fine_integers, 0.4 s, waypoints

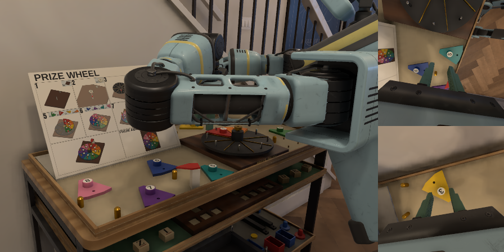R 700 35 68, 34 0 -94, -1 -100 0, 39. L 388 273 148, 0 0 -100, -100 0 0, 33. Base. Camera -234 851 408, 73 -61 -30, -64 -77 2
69952,3541,6779,30926,-179,5435,3921,38811,27296,14824,22197,-22226,68,3318,0,0,0

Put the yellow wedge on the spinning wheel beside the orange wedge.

70373,3708,6405,30918,-96,5624,3921,37775,29925,14046,22203,-22235,5,3318,-7,-17,-1
